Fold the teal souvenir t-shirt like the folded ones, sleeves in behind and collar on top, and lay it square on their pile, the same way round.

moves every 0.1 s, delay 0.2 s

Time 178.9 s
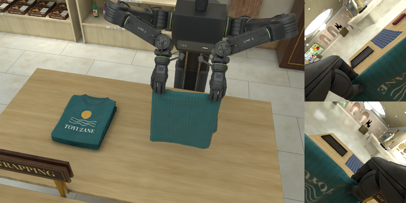C545 R512704466497599483483483403002t512527604i518541605m503541607r489539603l477540592e462655548 L563704455497598482517518597002t512474604i518459605m503460607r489460602l477460592e640651511

R495505470495502500500 L496504470494501501500
R495505471494502501500 L495504471494501501500e487510490
R496505471494501501500 L495504471494501501500e486509491
R496505471494501501500 L495505471494501501500e485510490
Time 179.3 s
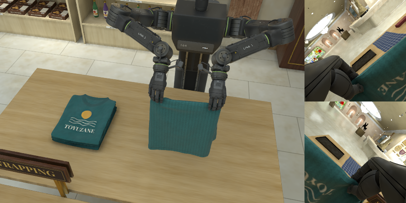C545 R510706455495597478482477404002t512527604i518541605m503541607r489539603l477540592e465658543 L561706444496597478518523596002t512474604i518459605m503460607r489460602l477460592e636655508

R496506471494500501500 L496506471494501501500e485512490
R495507471494500501500 L496507471494500501500
R495508471494500501500 L496508471494500501500
R495508471494500500500e514512485 L496509471494500501500
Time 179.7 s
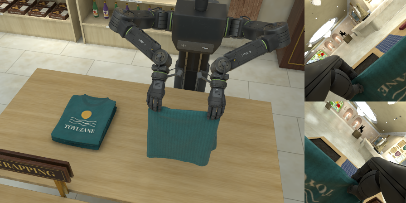C545 R508708444494596472481471406002t512527604i519541605m503542607r489539603l477540592e468661538 L559707434494596472519529594002t512474604i518458605m503460607r489460603l477460592e632658505

R496510472495500500500 L495510472495500501500
R495510472495500501500 L496510472494500501500
R496511473494500501500 L496511472494500501500
R496512472494500501500 L496512472494500501500
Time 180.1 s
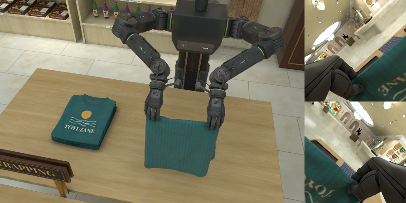C545 R505711434493594466481466408002t512527604i519541605m503542607r489539603l477540592e472665534 L557711423493594466519535592002t512474604i518458605m503459607r489460603l477460592e627663502

R496512473494500501500 L496512473495500501500i497522488
R496512475495500501500 L496511475495500501500e477518493
R496511478495500501500 L497510478495500501500
R497509483 L497508483
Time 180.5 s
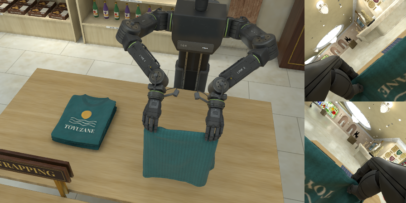C545 R504715424492592461482460410002t512527604i519542605m503542607r489540603l477540592e476671529 L555715413492592461519540590002t512474604i518458605m503459607r489460603l477460592e621669499

R498506487497500500500 L498506487496500500500
R499504491497500500500 L499505491
R499502495 L500503495
R500501498 L500501498
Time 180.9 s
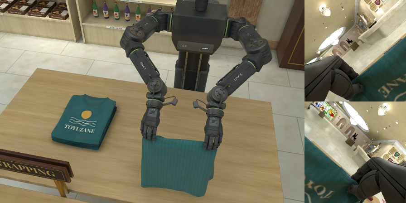C545 R502719416491590457482456412002t512527604i519542605m503542607r489540603l477540592e480676525 L553718406491590457518544588002t512474604i518458605m503459607r489460603l477460592e615674498

hold
hold
hold
hold
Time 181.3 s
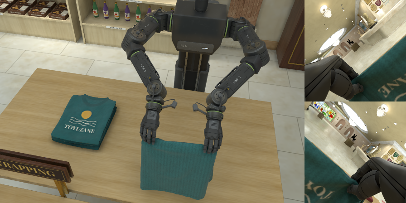C545 R502719414491589456482455413002t512527604i519542605m503542607r489540603l477540592e482678525 L553719404491589456518545587002t512474604i518458605m503459607r489460603l477460592e613675498

hold
hold
hold
R500500503 L501500503
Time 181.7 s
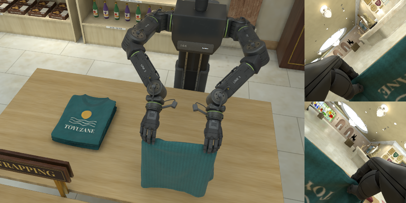C545 R502719414491589456482455413002t512527604i519542605m503542607r489540603l477540592e482678525 L553719404491589456518545587002t512474604i518458605m503459607r489460603l477460592e613675498

R500501503 L501501503
R500503503e505500497 L501503503
R501504503e505501497 L500505503
R501506504501501500500 L501507504
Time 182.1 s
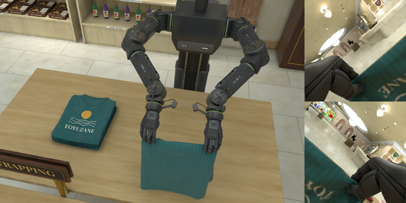C545 R501720414491589456482455413002t512527604i519542605m503542607r489540603l477540592e482678525 L553719404491589456518545587002t512474604i518458605m503459607r489460603l477460592e613676498

R501508505 L501509505501499500500
R501511505 L501511505
R501512506501500500500 L501513506
R501514507 L501514508501500500500
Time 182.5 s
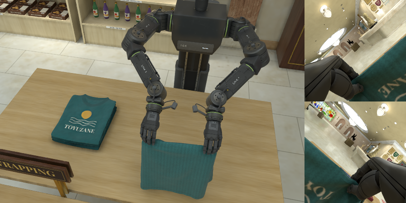C545 R502722415491590456482455412002t512527604i519542605m503542607r489540603l477540592e482678524 L553722405491589456518545587002t512474604i518458605m503459607r489460603l477460592e614676498

R501514509502500500500 L502514509502500500500
R503514511502500500500 L502514511
R503513513502500500500 L503513512502500500500
R503512516503500500500 L504513516503500500500
